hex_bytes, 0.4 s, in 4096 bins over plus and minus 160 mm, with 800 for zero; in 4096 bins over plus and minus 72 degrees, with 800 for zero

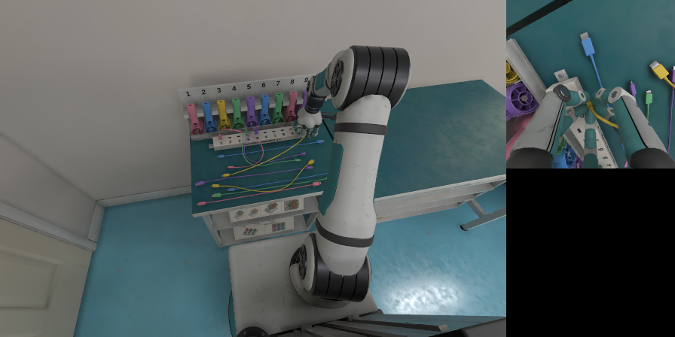R 231 699 667, 0 100 8, -89 4 -45, 12, tips 0 -15 144, 12 -4 143, 8 9 143, -9 11 144, -12 -4 143. Base. Head -10 56. Camera 756, 0 83 56, 100 0 0

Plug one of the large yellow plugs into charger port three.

7577D680C7C68587C6FFF80080E8008048017FB7F07F17F280080580E8067FF801800800800800800
